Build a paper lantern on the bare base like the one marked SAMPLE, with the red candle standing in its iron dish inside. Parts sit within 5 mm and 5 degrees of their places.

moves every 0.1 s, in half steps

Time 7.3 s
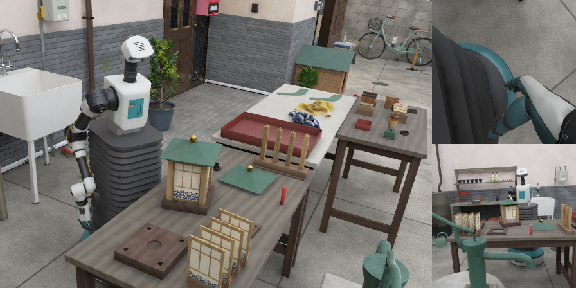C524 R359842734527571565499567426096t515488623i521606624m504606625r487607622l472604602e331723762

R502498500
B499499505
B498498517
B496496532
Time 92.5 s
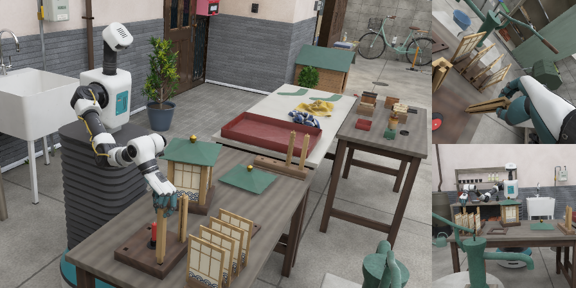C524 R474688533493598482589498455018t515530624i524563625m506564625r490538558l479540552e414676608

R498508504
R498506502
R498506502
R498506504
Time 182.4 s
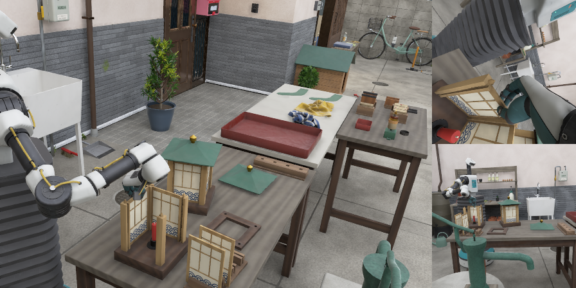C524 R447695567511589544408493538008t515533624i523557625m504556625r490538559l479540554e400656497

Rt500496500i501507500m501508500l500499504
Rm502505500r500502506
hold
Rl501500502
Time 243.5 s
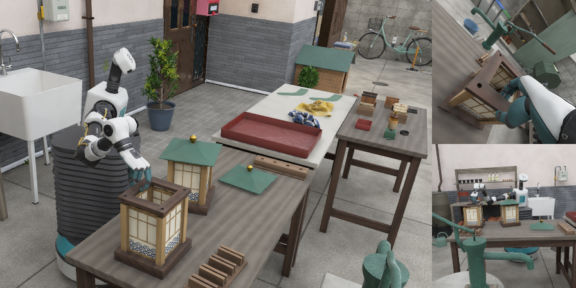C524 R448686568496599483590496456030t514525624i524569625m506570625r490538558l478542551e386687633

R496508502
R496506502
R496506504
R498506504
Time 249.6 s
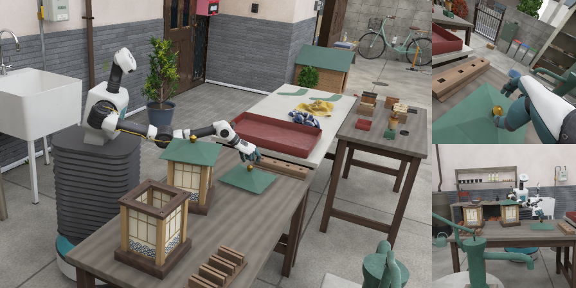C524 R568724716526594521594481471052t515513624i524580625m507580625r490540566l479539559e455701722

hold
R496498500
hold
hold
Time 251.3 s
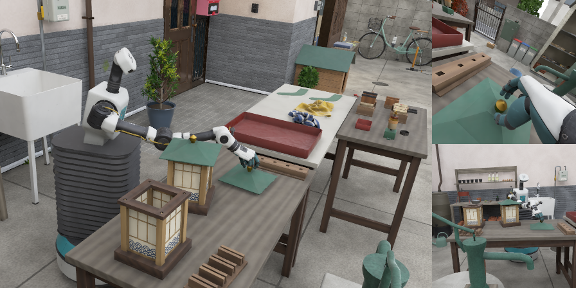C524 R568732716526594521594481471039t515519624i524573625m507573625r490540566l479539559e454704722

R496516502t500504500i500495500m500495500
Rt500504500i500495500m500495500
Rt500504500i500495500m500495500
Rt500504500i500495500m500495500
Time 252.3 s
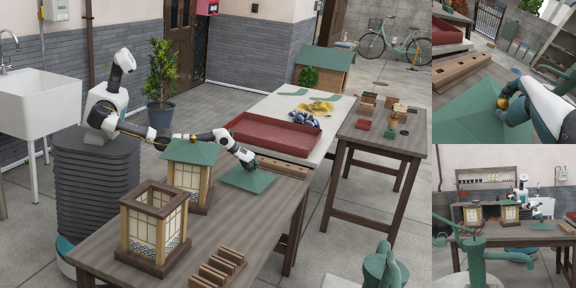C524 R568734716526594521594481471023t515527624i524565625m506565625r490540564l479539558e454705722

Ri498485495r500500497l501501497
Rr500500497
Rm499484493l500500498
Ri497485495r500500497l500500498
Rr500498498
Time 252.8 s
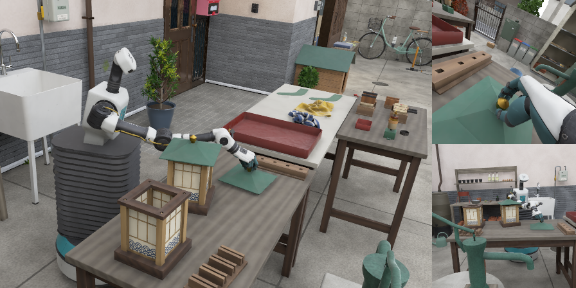C524 R568734716526594521594481471022t516528624i524564625m505565625r491540560l479540554e454705722

hold
hold
hold
hold
Rt502529489
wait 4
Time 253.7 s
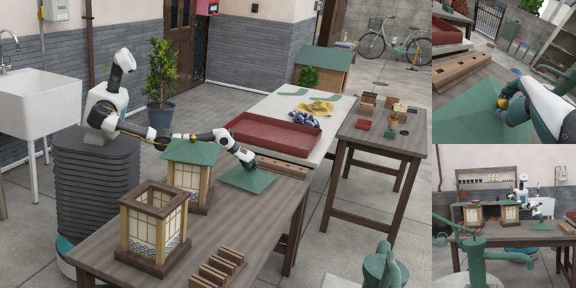C524 R568734716526594521594481471022t515528624i524564625m505565625r491538559l479540553e454705722

R498480502
R498464502
R498438500
R496420500500502500500
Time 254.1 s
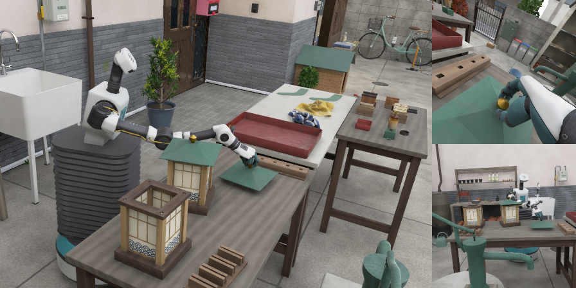C524 R568727716525594521594481471022t515527624i524564625m505564625r491538559l479540553e454703722

R496404498500504500500
R498388498500506500500
R499374492500510500500
R496362484500514500500
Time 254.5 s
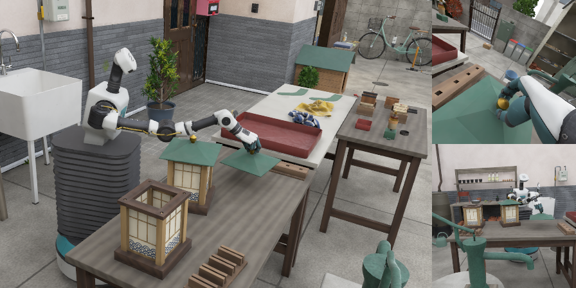C524 R568705714526594520592482465022t515527624i524564625m505564625r491538559l479540553e457692722

R491358475500520500500
R487360465500522498500
R480362456500526498500
R472368444500526498500
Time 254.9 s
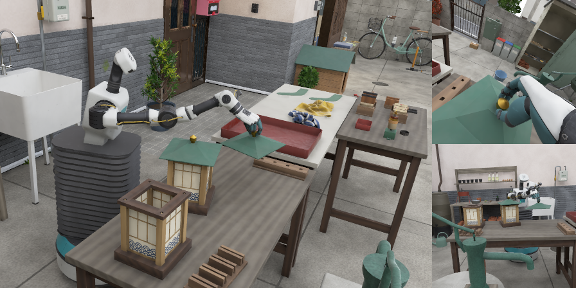C524 R566678706530594516585481451022t515527624i524564625m505564625r491538559l479540553e458673720

R463376433498528498500
R456386422498528498500
R449400413498528500500
R442410403500526500500
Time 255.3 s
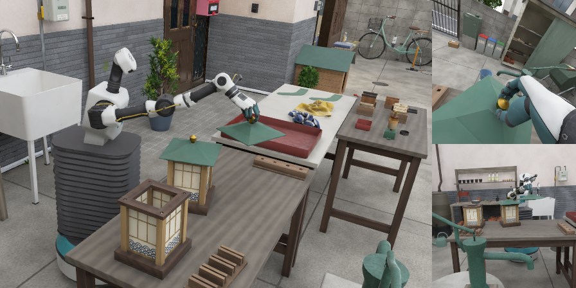C524 R558656689533594509574480435022t515527624i524564625m505564625r491538559l479540553e456656715

R438426398500524500500
R433434392500524500500
R431446390500524502500
R429454390500524502500
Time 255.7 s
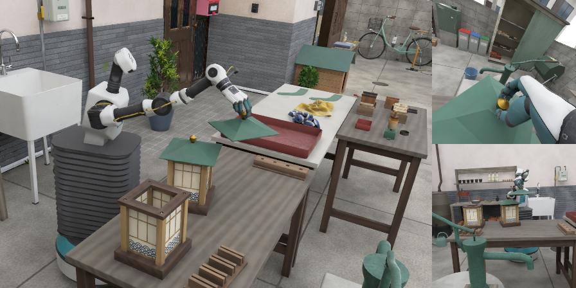C524 R546644665533594504561481423022t515527624i524564625m505564625r491538559l479540553e454651705

R425464389500524502500
R423472387498524500500
R423480387498524500500
R421484387500524500500
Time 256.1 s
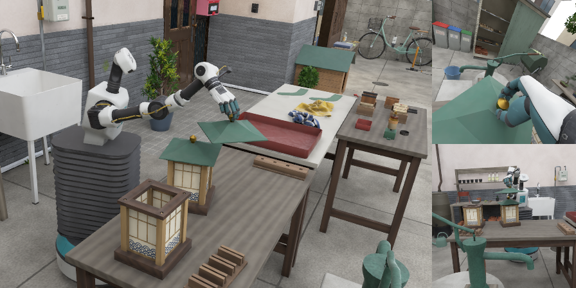C524 R531640641533594498548481414022t515527624i524564625m505564625r491538559l479540553e452653694

R417488388500526500500
R417492390500526500500
R417500392500526502500
R415504392498526500500
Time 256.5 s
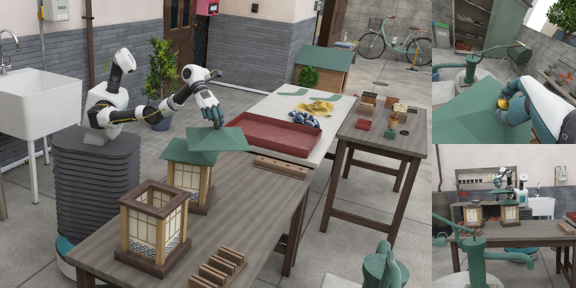C524 R517639620532594493533482407022t515527624i524564625m505564625r491538559l479540553e448654682

R411510392498526500500
R411514394498528500500
R412516398500528500500
R412522398500528500500
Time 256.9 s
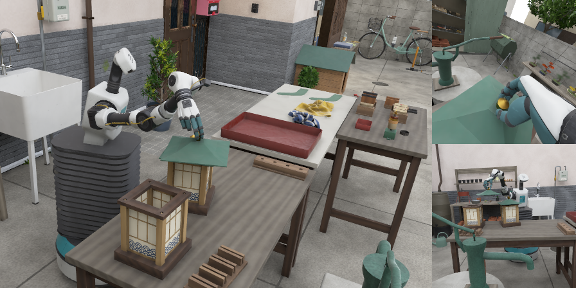C524 R497644594530594486513482402022t515527624i524564625m505564625r491538559l479540553e443658671

R410526400498528500500
R410530402498528500500
R409536409498528500500
R413538416500528500500
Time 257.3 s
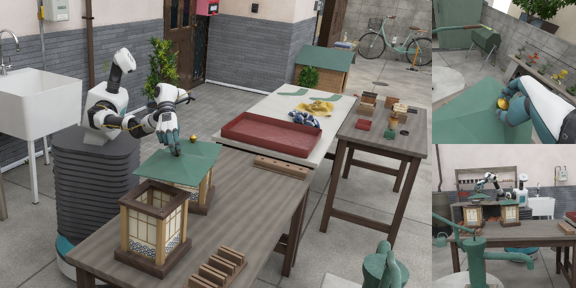C524 R479652573527594480493481402022t515527624i524564625m505564625r491538559l479540553e436663660

R420540427500524500500
R432538440500520500500
R445538455498516500500
R459538470498512500500
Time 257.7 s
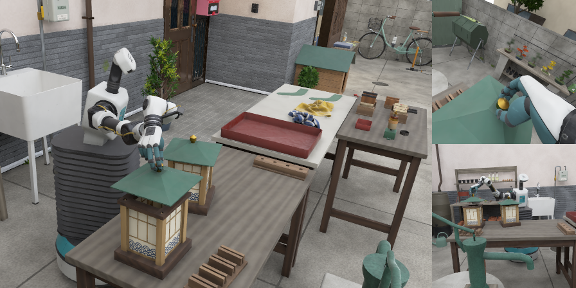C524 R466661560524594477480481404022t515527624i524564625m505564625r491538559l479540553e430668652

R477532486
R488526497
R494510505500502500500
R497500506
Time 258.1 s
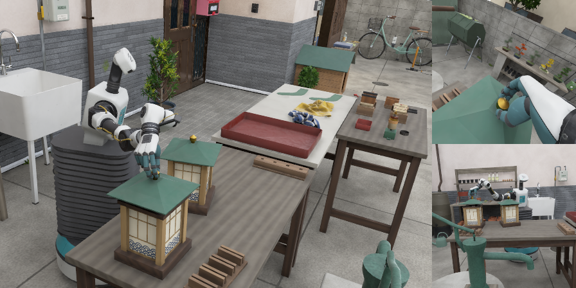C524 R464666559523594476478481404022t515527624i524564625m505564625r491538559l479540553e428675650

hold
hold
hold
hold
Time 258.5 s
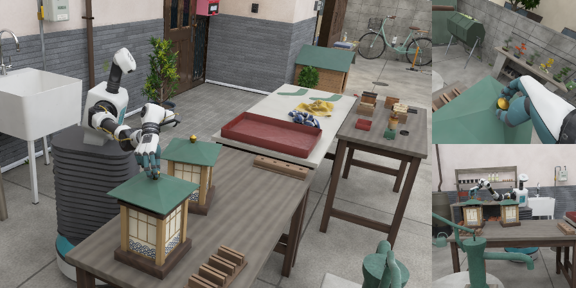C524 R465666559523594476478481404022t515527624i524564625m505564625r491538559l479540553e428675650

hold
hold
hold
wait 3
R496496504
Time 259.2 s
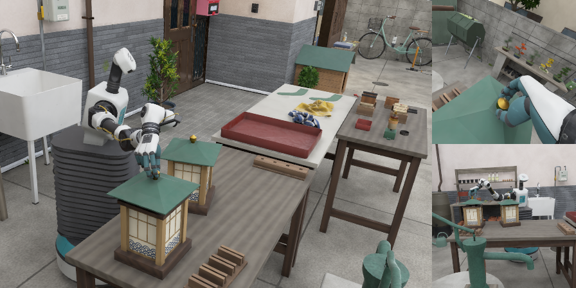C524 R465666559523594476478481404022t515527624i524564625m505564625r491538559l479540553e428675650

R498500504502498500500
R498506504504498502500
R498506502504498502500
R498504502
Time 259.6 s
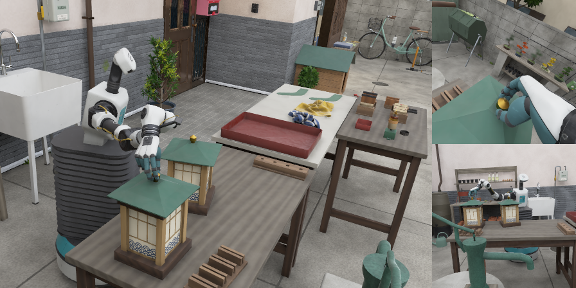C524 R465669559522595479479483404022t515527624i524564625m505564625r491538559l479540553e428675650

R498502504
R496504504
R496504504
R496504504500500500500
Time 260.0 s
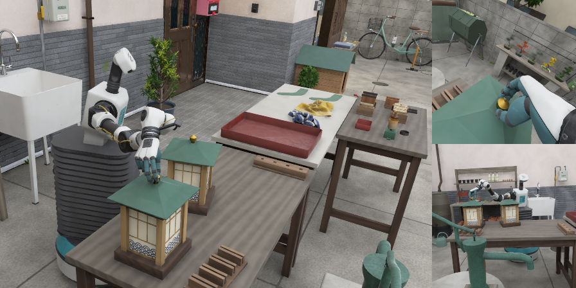C524 R465670559523595479479483404022t515527624i524564625m505564625r491538559l479540553e427677649

R496504504
R496504504
R496504504
hold
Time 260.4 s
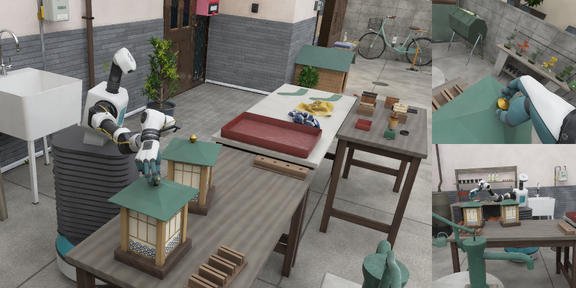C524 R465673559522595479479484404022t515527624i524564625m505564625r491538559l479540553e427679649

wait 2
R496496504t501520494i499490497m500490496
Rt500505499i500498499m500497499
Rt500498500i500502500m500501500
Rt500497500i500504500m500504500
Rt500494500i500506500m500506500r500500501l500500501
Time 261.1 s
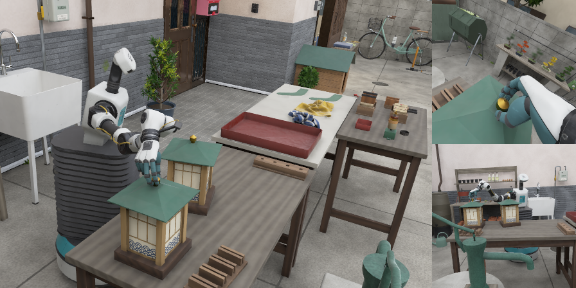C524 R465673559522595479479483404028t515524624i524567625m505567625r491538559l479540553e426679649

Rt500491500i500511500m501511500r500500502l500499502
Rt500494500i500508500m501507500r500501505l500498503
hold
Rl500500502
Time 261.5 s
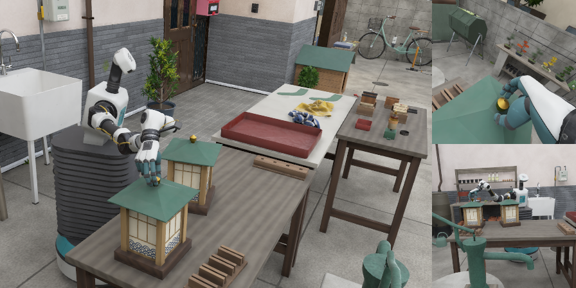C524 R465673559522595479479483404043t515517624i524576625m506575625r491539564l479538556e426679649

Rt500501500l500500502
Rr499501501
Rr499501501l501500502
Rr500501501
Rr500501502
Rr500500501l500501501
Rt500497500i500502500m500503500
R496486504t500492500i500508500m500508500
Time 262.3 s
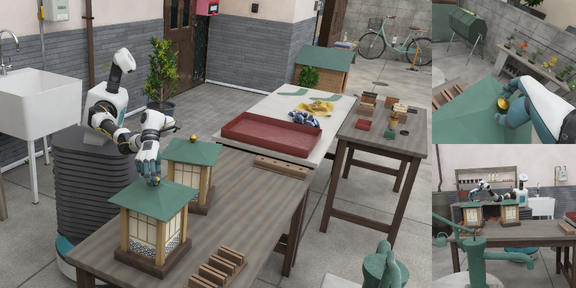C524 R465673559522595479479484404045t515517624i524577625m506577625r490540566l479539559e426679649

R496472504
R496456504
R497444506
R492432519
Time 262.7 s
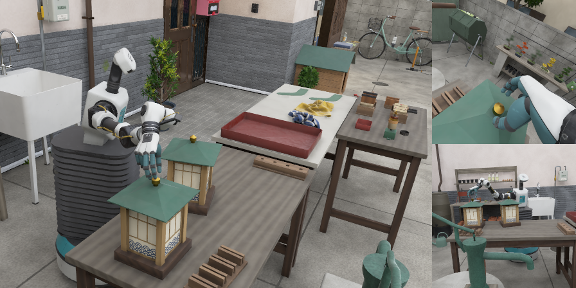C524 R465664559522595479479484404058t515511624i524583625m506583625r490540566l479539560e428671651

R481424534
R476420543
R474420543
R476428541
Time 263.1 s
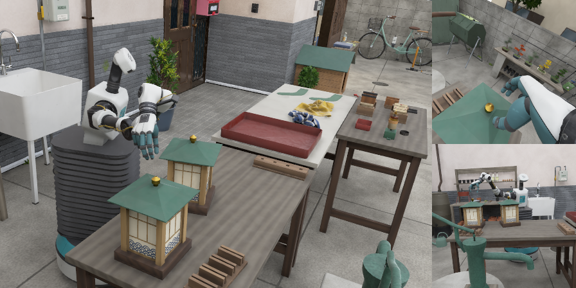C524 R460649567523595479479483404058t515511624i524583625m506583625r490540566l479539560e430663653

R479440536
R483454530
R486468521
R491480513
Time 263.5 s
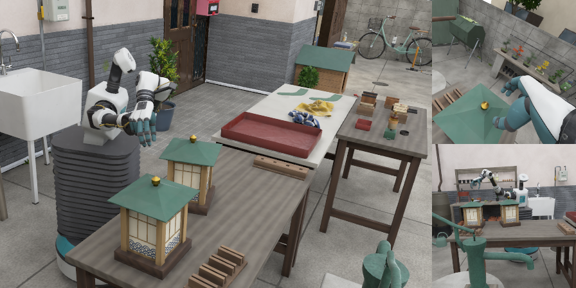C524 R458641572522595479479483404058t515511624i524583625m506583625r490540566l479539560e430658655

hold
hold
R498498504
hold
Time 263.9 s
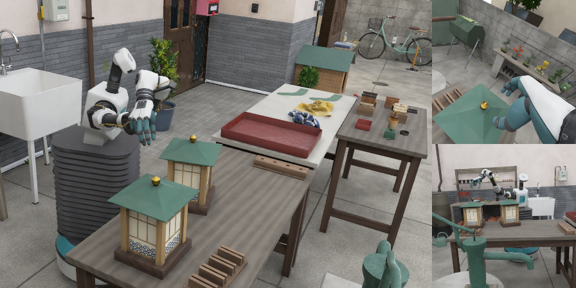C524 R457640572522595479479483404058t515511624i524583625m506583625r490540566l479539560e430657656

hold
hold
hold
hold
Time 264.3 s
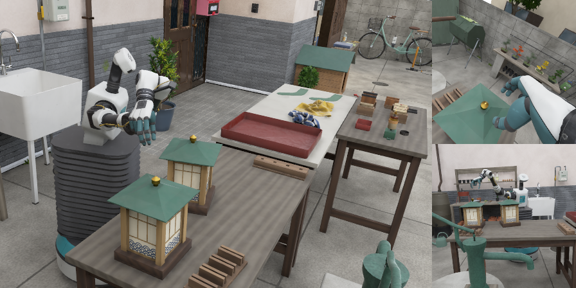C524 R457640572522595479479483404058t515511624i524583625m506583625r490540566l479539560e430657656

hold
hold
hold
hold
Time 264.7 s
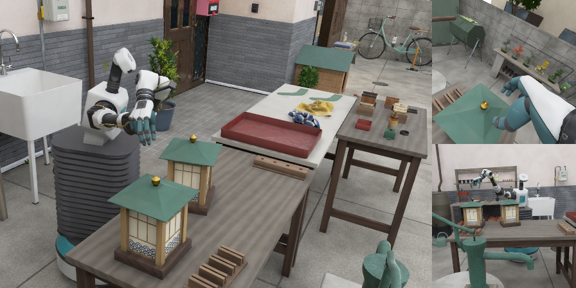C524 R458640572522595479479483404058t515511624i524583625m506583625r490540566l479539560e430657656

done
